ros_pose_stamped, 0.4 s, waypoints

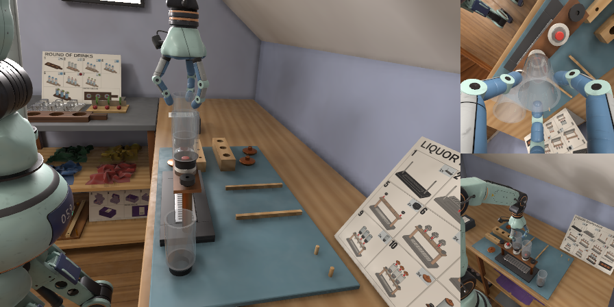R 363 -7 298, 0 0 -100, 99 17 0, 50, tips 0 -32 146, 29 17 146, -29 17 146. Base. Camera 328 -634 449, 21 89 -41, 98 -20 7
pose: {position: {x: 0.3629, y: -0.0068, z: 0.2980}, orientation: {x: 0.645, y: 0.764, z: 0.000, w: 0.001}}
gripper: {position: 0.0501}
thumb: {thumb_x: 0.0000, thumb_y: -0.0322, thumb_z: 0.1456}
index: {index_x: 0.0286, index_y: 0.0173, index_z: 0.1461}
middle: {middle_x: -0.0290, middle_y: 0.0169, middle_z: 0.1461}
base: {forward: 0.0000, left: 0.0000, turn_left: 0.000}

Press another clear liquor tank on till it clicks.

pose: {position: {x: 0.3612, y: -0.0066, z: 0.2908}, orientation: {x: 0.645, y: 0.764, z: 0.000, w: 0.001}}
gripper: {position: 0.0353}
thumb: {thumb_x: 0.0000, thumb_y: -0.0021, thumb_z: 0.1312}
index: {index_x: -0.0076, index_y: -0.0056, index_z: 0.1231}
middle: {middle_x: 0.0088, middle_y: -0.0048, middle_z: 0.1221}
base: {forward: -0.0001, left: 0.0000, turn_left: 0.000}
